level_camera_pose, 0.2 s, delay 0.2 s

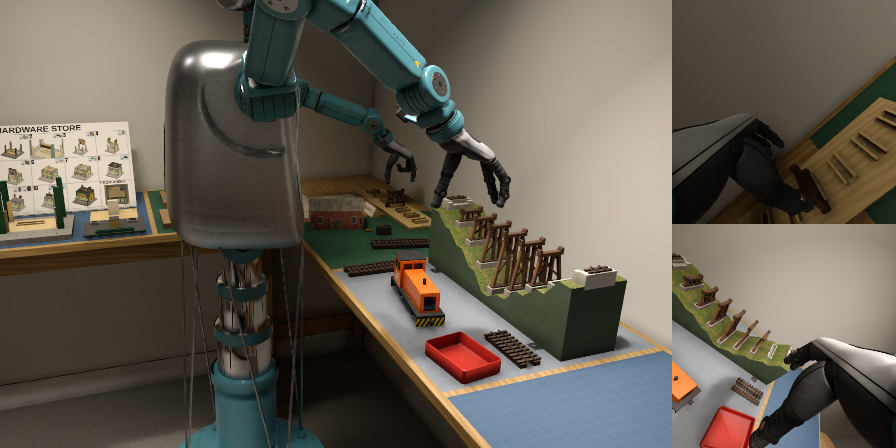R 241 301 1035, 0 100 0, 97 0 24, 96, tips 15 -12 123, 21 106 124, 4 106 125. L 226 499 1960, 0 100 0, -94 0 -35, 52, tips 15 -1 125, 15 -93 126, 6 -43 74. Base. Camera 608, 1 32 95, 100 -2 0
R560575509500600500597500524096t500500500i500500500m500500500 L556625740500600500406500465052t500500500i500500500m500500500 B500500500

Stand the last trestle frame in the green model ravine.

L553628742500600500406500465052t499501500
